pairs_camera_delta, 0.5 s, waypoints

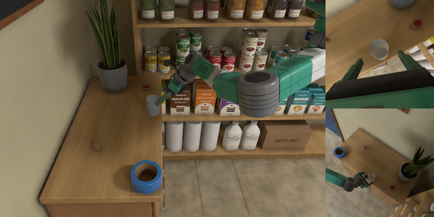R -6 -55 1065, -60 52 60, 26 -58 77, 100. Base. Camera 696, -1 -80 -60

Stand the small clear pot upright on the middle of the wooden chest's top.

position x=-48 y=+41 z=+48 rotation rx=+0.0 ry=-0.1 rz=+0.1
